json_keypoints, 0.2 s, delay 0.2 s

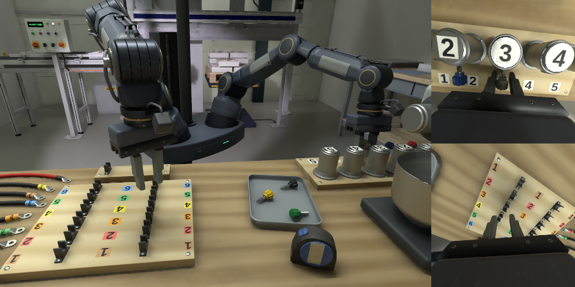R 505 -449 961, 0 0 -100, 0 -100 0, 27. L 687 147 896, 14 -10 -99, -56 -83 0, 26. Camera 913 -629 1231, -69 60 -41, 65 76 1
{"right": {"points": [505.5, -449.1, 1081.0, 505.1, -425.7, 961.0, 505.3, -473.0, 961.1]}, "left": {"points": [670.6, 159.0, 1014.5, 674.5, 128.2, 896.3, 700.3, 166.5, 896.2]}}

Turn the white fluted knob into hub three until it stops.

{"right": {"points": [504.3, -450.3, 1081.4, 504.1, -426.7, 961.4, 504.2, -474.0, 961.4]}, "left": {"points": [673.8, 163.1, 1047.6, 678.1, 132.4, 929.5, 703.6, 169.9, 929.4]}}
